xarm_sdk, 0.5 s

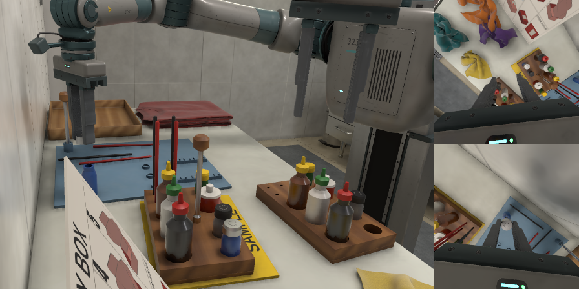R 767 -274 153, -1 0 -100, 17 -99 -1, 32. L 601 203 308, 1 0 -100, 64 -77 1, 57. Base. Camera 1044 499 429, -61 -72 -34, -77 63 7
right.set_servo_cartesian([766.9, -273.5, 152.9, -179.7, 0.5, 9.6])
right.set_gripper_position(212)
left.set_servo_cartesian([601.2, 202.5, 308.1, 179.6, -0.1, 40.0])
left.set_gripper_position(380)
base.move(0.0, 0.0, 0.0)

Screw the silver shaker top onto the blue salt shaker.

right.set_servo_cartesian([771.3, -273.4, 145.6, -179.9, 0.1, 9.7])
right.set_gripper_position(9)
left.set_servo_cartesian([600.8, 201.8, 308.5, 179.6, -0.1, 39.9])
base.move(0.0, -0.1, 0.0)
